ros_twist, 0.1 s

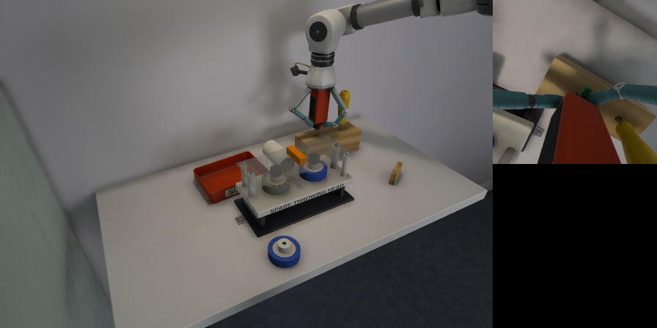R 380 -662 86, -1 0 -100, -74 -68 1, 26, tips 0 -20 165, 16 10 167, -16 9 167. Base. Camera 260 207 586, 31 -75 -58, -94 -35 -4

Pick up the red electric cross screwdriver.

twist: {linear: {x: 0.001, y: 0.000, z: 0.118}, angular: {x: 0.00, y: 0.00, z: 0.00}}
gripper: {position: 0.011}
thumb: {thumb_x: 0.000, thumb_y: 0.000, thumb_z: 0.000}
index: {index_x: 0.000, index_y: 0.000, index_z: 0.000}
middle: {middle_x: 0.000, middle_y: 0.000, middle_z: 0.000}
cmd_vel: {linear: {x: 0.000, y: 0.000}, angular: {z: 0.00}}
